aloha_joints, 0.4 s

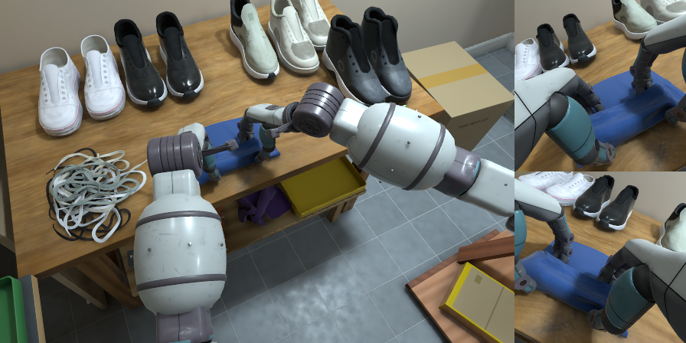R joints 52 20 -44 82 27 -57 40, 804 -17 788, 0 26 -97, 100 9 2, 46, tips 22 25 153, 30 91 154, 6 92 154. L joints 43 13 -20 83 25 -63 17, 810 97 788, 0 -26 -97, -100 9 -2, 59, tips 21 -16 153, 30 -95 155, 6 -96 155. Torso joints 521. Base. Camera 310 220 1495, 50 -25 -83, -43 -90 1
[0.753, 0.226, -0.345, 1.441, 0.428, -1.101, 0.296, 0.50, 0.021, -0.016, 0.153, 0.030, -0.095, 0.155, 0.006, -0.096, 0.155, 0.914, 0.357, -0.776, 1.435, 0.472, -0.995, 0.699, 0.39, 0.022, 0.025, 0.153, 0.030, 0.091, 0.154, 0.006, 0.092, 0.154, 0.521, 0.000, 0.000, 0.000]

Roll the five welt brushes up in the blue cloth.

[0.738, 0.232, -0.343, 1.458, 0.432, -1.089, 0.292, 0.36, 0.022, -0.023, 0.153, 0.030, -0.089, 0.154, 0.006, -0.092, 0.154, 0.902, 0.364, -0.774, 1.452, 0.459, -0.988, 0.705, 0.26, 0.022, 0.031, 0.152, 0.030, 0.086, 0.154, 0.006, 0.088, 0.154, 0.521, 0.000, 0.000, 0.000]
